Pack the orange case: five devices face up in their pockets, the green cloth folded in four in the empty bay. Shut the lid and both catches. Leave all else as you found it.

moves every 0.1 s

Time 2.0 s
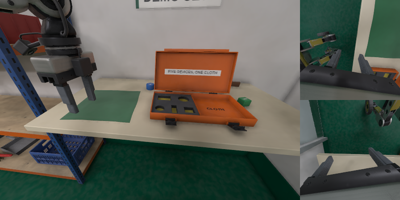C529 R626552289500600500401500485110e619504218 L454541314500600500521500598054e409482259 E492530

L482509491500481500495e480511494
L483510491499482500500
L484509490499482500497
L486507491500484501500e486507492
L489505494500489501500e487509496
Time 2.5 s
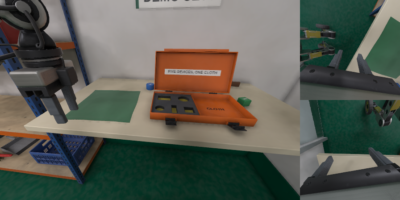C529 R626551289500600500401500485110e619504218 L445546310500600500489500599046e400487255 E492530

L494504497500494500500
L498501499500497500500
hold
L500500500
hold
E504510
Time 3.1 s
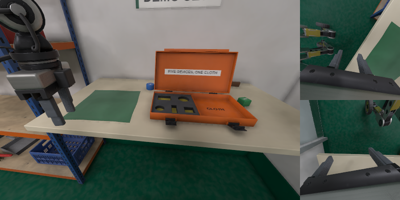C529 R626551289500600500401500485110e619504218 L444546309500600500485500599046e398488254 E492530

E512535
E522565
E529585
E528583
E520559
